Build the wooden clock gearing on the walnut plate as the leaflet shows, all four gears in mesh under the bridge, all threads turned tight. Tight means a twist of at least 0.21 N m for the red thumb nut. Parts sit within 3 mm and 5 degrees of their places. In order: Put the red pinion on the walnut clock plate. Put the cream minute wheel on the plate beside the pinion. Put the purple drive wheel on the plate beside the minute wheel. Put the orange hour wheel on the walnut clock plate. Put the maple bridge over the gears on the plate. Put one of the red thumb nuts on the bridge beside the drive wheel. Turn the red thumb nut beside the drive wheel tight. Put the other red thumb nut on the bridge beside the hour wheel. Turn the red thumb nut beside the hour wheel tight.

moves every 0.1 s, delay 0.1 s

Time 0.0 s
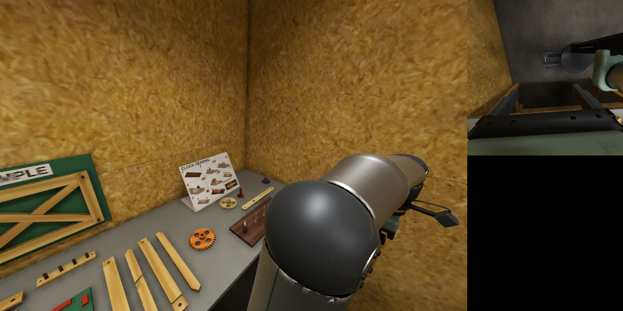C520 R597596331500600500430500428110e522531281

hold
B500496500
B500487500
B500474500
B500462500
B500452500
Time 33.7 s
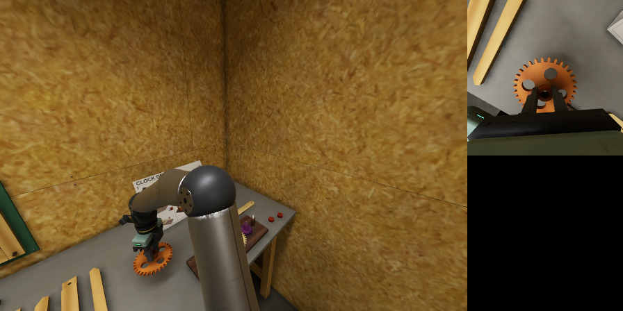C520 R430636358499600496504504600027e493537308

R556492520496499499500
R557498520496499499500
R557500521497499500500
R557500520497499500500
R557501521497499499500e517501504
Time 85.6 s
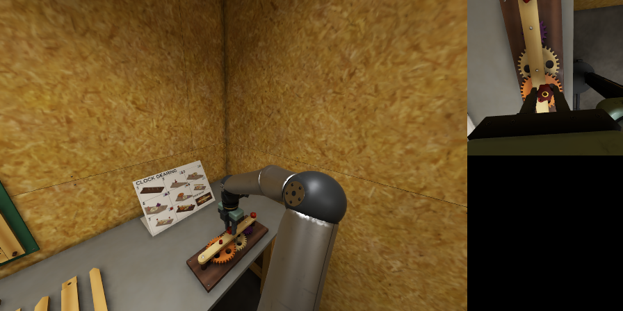C520 R493637379500600500582500443031e536541308

R453502463500457501500
R456504465499463501500
R465508472499472500500e500504510
R475512481500482500500
R487513490500490501500
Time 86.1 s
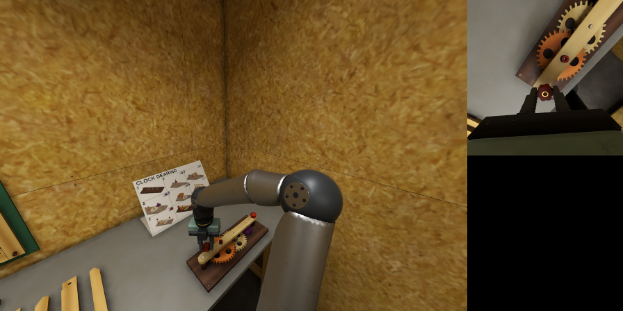C520 R472640362500600500600500501031e534541310

R495511496
R499506499499499500500
hold
hold
hold
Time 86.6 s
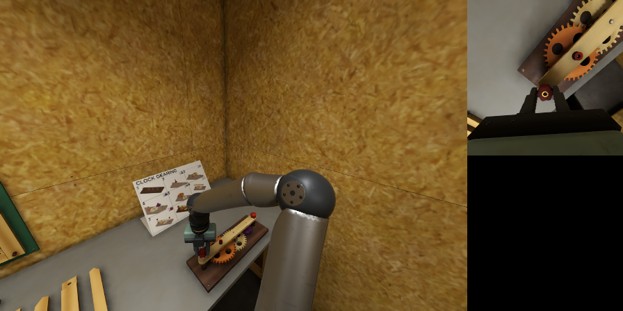C520 R471643361500600499600500505031e534542313

R500503501
R500507501
R500508500501500500500
R501507500
R500505500
R500502500
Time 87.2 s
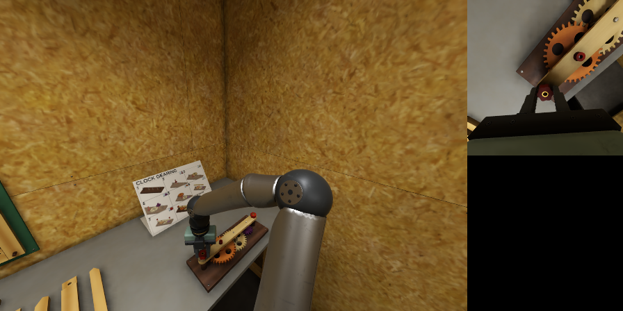C520 R471646361500600500600500505031e534543314

hold
hold
R500501500500525500505
R500501500500550500500
R501501500500558500500
R501501500500559500500
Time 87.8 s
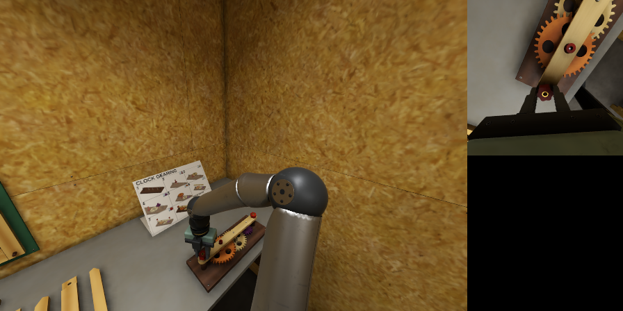C520 R471646361500600500591500458032e526538309

R501501500500559500500
R501501500500559500500
R500501500500559499500e484495492
R500501500500559499500
R500501500500558500500
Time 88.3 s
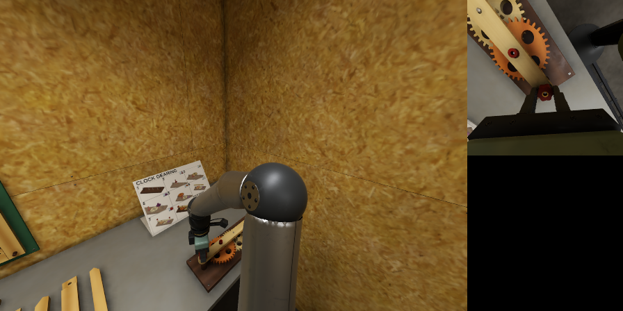C520 R471646361500600500501500400032e515534302

R500501500500558500500
R500501500500559500500
R500501500500559500500
R500501500500558500500e495499498
R500501500500558500500
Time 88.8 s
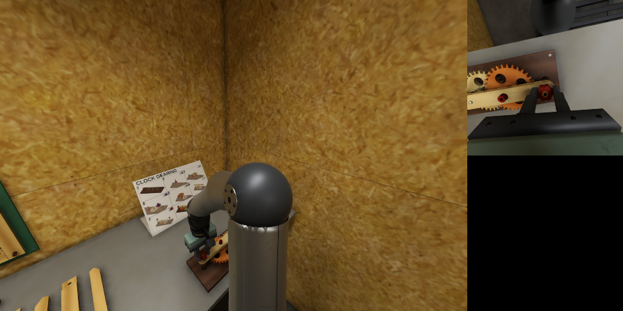C520 R471646361500600500411500455032e509533300

R500501500500559500500
R500501500500559500500
R500501500500558500500
R500501500500558500500
R500501500500559500500
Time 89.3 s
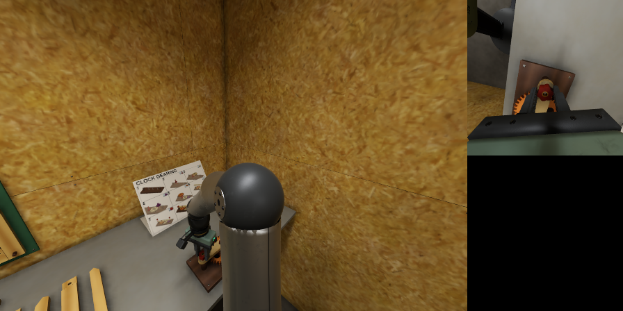C520 R471646361500600500420500560032e506533298

R500501500500559500500e499500500
R500501500500559500500
R500501500500559500500
R500501500500558500500
R500501500500550500510
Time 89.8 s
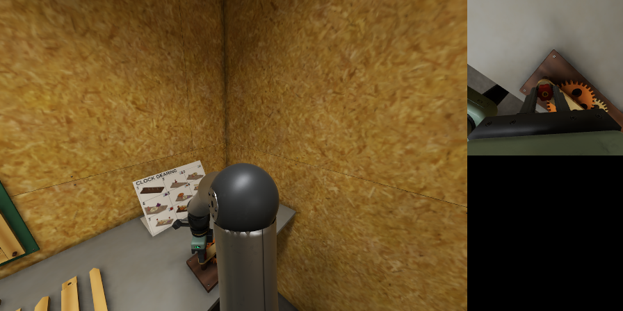C520 R471646361500600500520500598032e504533298

R500501500500509500506
R500501500500464500500
R501500500500445500500
R500499500500442500500e506500502
R500500500500441500500
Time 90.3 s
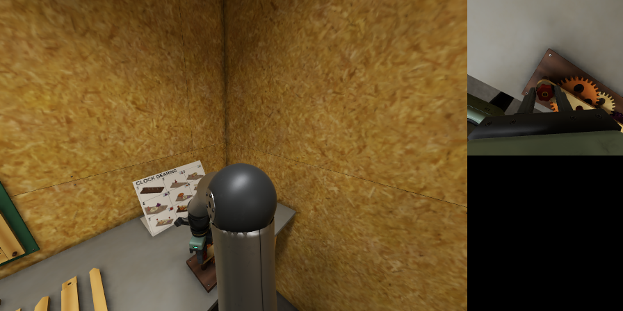C520 R471647361500600500491500600038e505533298

R500500500500441500500
R500500499500441500500
R500500500500442500500
R501500500500442500500e507501503
R500500500500441500500
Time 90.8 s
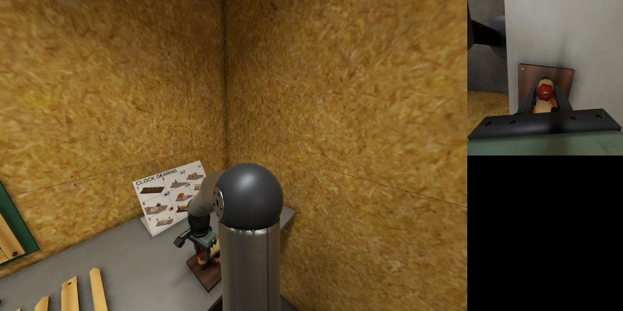C520 R471647361500600500406500535038e508533299

R501500500500442500500
R500500500500442500500
R500500500500441500500
R500500500500441500500e510502505
R500500501500442500500
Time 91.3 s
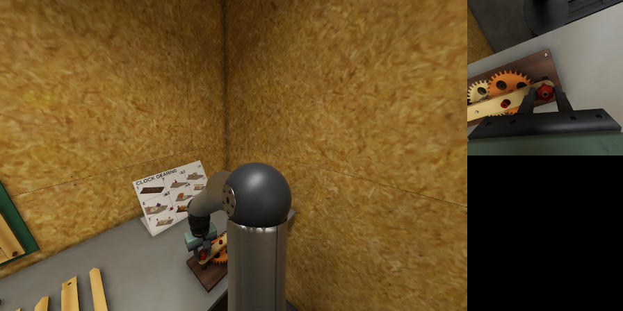C520 R471647361500600500428500431038e511534301

R500499501500442500500
R499500500500441500500e512503506
R500500500500441500500
R501500500500442500500
R500500500500442500500e519506510
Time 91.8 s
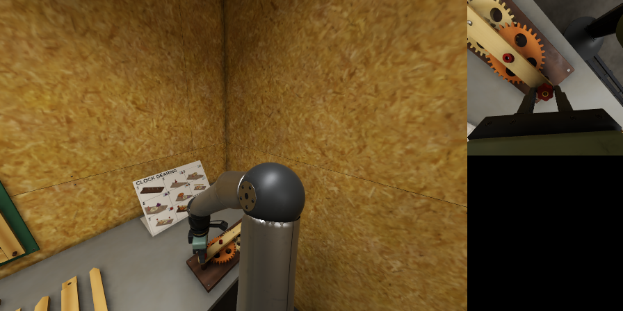C520 R471646361500600500531500405038e518535304

R500500500500442500500
R500500500500442500500
R500500500500442500500e527512517
R500500500500446500500
R500500500501466500500
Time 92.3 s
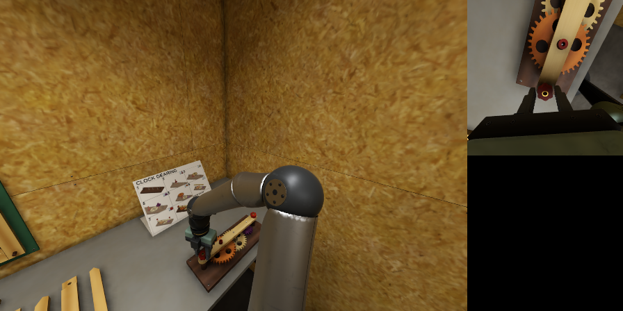C520 R471646361500600500599500485038e532541312

hold
R500500500500499500500
hold
R500500500500504500488
R499500500500525500500
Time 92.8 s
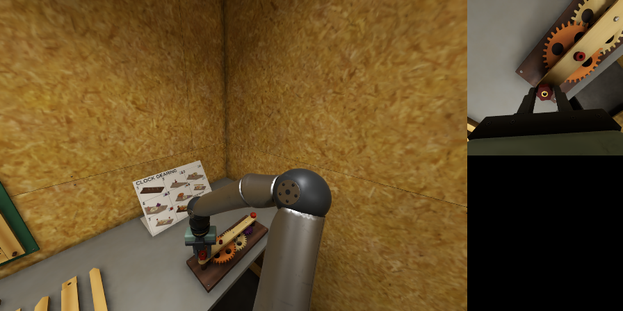C520 R471646361500600500600500504038e532541313

R499500500499547501500
R500501500500557500500
R500500500500559500500
R500500500500559500500
R500500500500558500500e483495491
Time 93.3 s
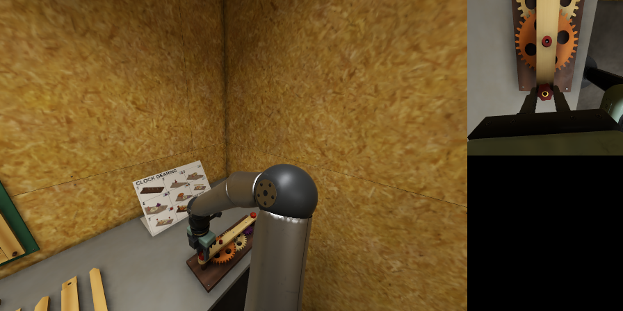C520 R471646361500600500563500423031e519535305

R500500500500558500500
R500500500500558500500
R500500500500558500500
R500501500500559500500
R500501500500559500500
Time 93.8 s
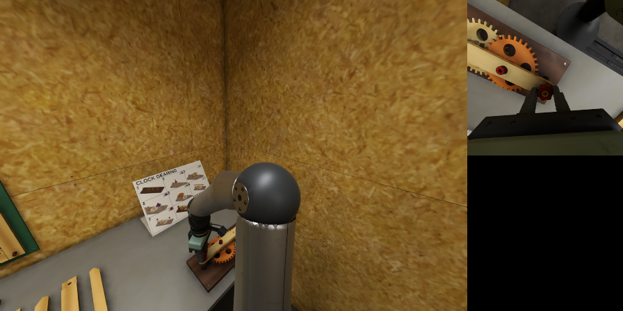C520 R471646361500600500458500409031e511533301

R500501500500558500500
R500501500500558500500e496500499
R500501501500558500500
R500501501500558500500
R500501501500559500500
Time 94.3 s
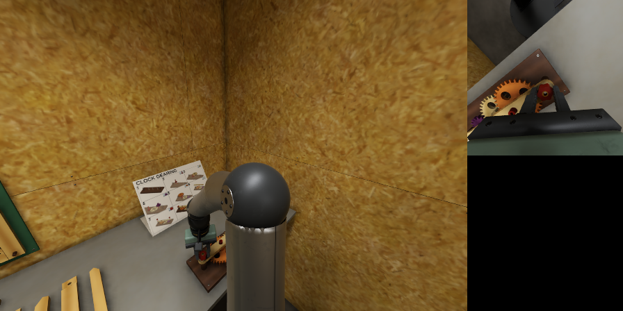C520 R471646361500600500400500498031e508533299

R500501501500559500500
R500501500500558500500
R500501500500558500500
R501501500500559500500
R501501500500559500500
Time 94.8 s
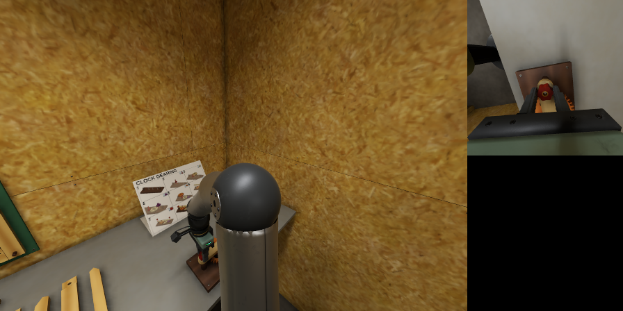C520 R471646361500600500455500589031e505533298

R501501500500558500500e499500500
R501501500500559500500
R501501500500551500510
R501501500500509500507
R500500500500464500500
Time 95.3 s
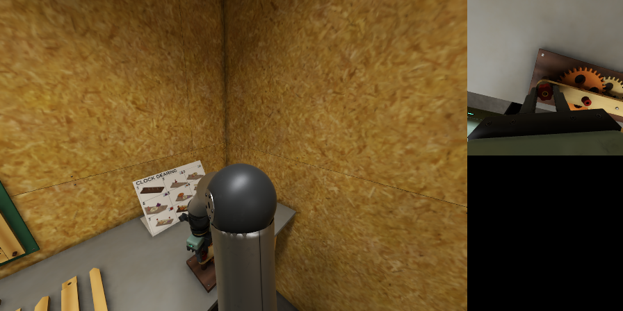C520 R471647361500600500548500588042e504533297

R500500500500445499500
R500500500500442500500
R500500500500441500500e507500503
R500500500500441500500
R500500500500441500500
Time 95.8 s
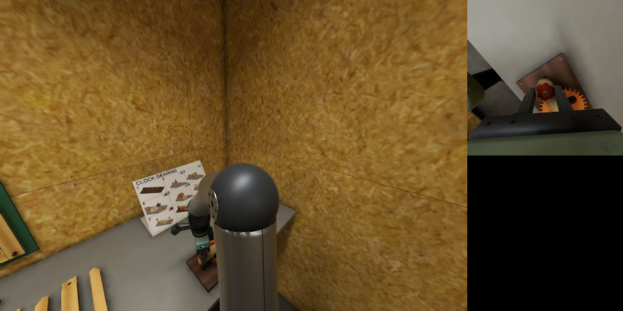C520 R471647361500600500449500586038e506533299

R499500500500441500500
R500500500500441500500
R500500500500442500500
R500500500500442500500e508501504
R500500500500442500500
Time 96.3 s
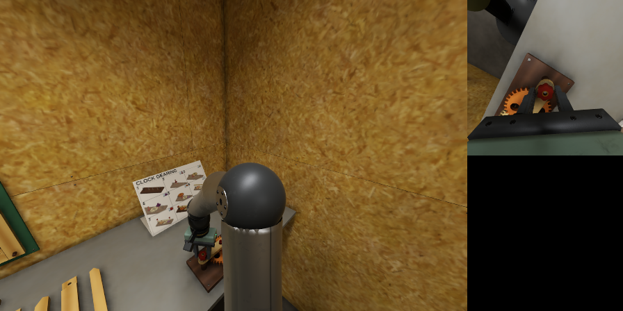C520 R471647361500600500400500491038e509533300

R501500501500442500500
R500500500500441500500
R500500500500441500500
R500500500500442500500e512503506
R500500500500441500500
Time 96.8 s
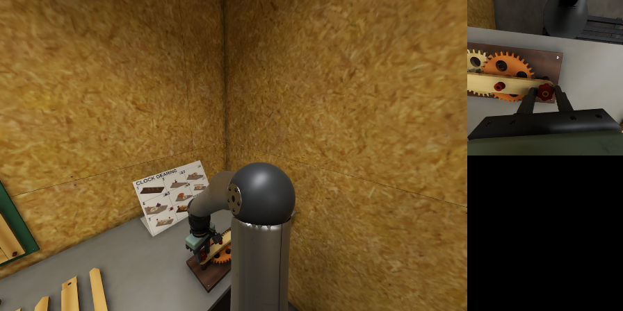C520 R471647361500600500465500406038e514534302

R500500500500442500500
R499500500500442500500e515504508
R500500500500442500500
R501500500500442500500e521507512
R500500500501441500500
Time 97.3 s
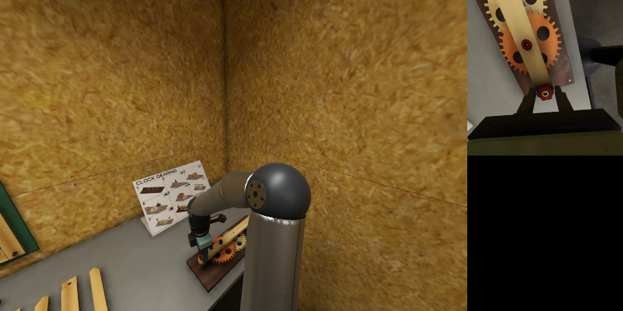C520 R471646361500600500569500427038e523537307

R500500500500442500500
R500500500500446500500e527515517
R500500500500466500500
hold
hold
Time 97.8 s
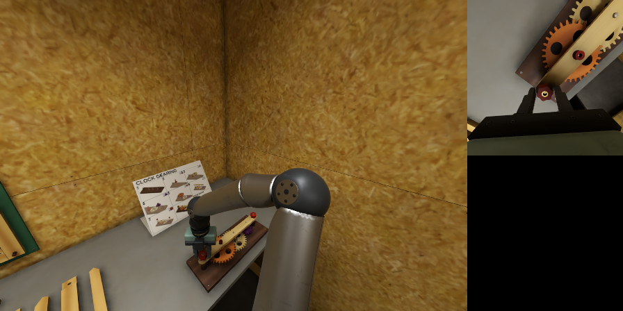C520 R471646361500600500600500505038e532542313

hold
R500501500500525500488
R500501500500550500500
R500500500500558500500
R500500500500559500500
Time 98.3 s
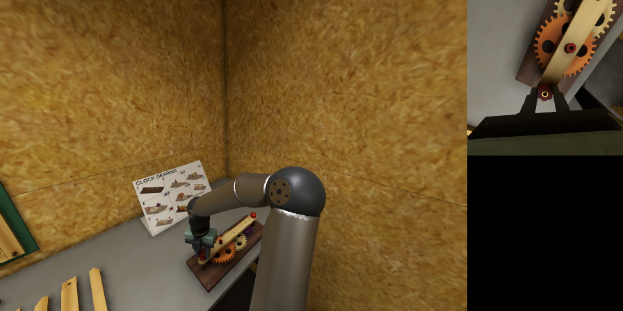C520 R471647361500600500591500458031e524537308

R500500500500558500500
R500500500500558500500
R500500500500559500500e485495492
R500500500500559500500
R500500500500558500500
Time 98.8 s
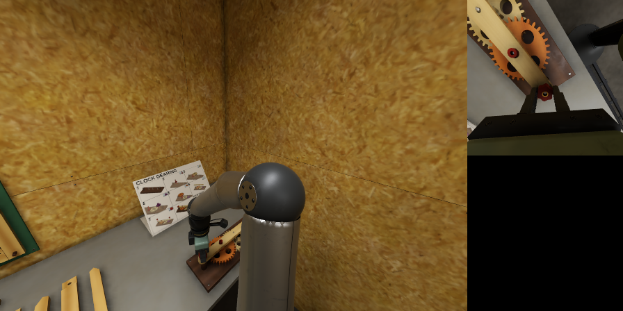C520 R471647361500600500501500400031e514534302

R500500500500558500500
R500500500500559500500
R500500500500558500500
R500500501500558500500e496500499
R500500501500558500500
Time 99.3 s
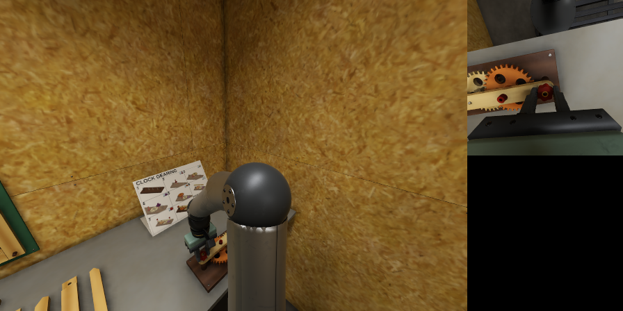C520 R471647361500600501411500455031e509533300

R500500501500559500500
R500500501500559500500
R500500501500559500500
R500500501500558500500
R501500500500558500500
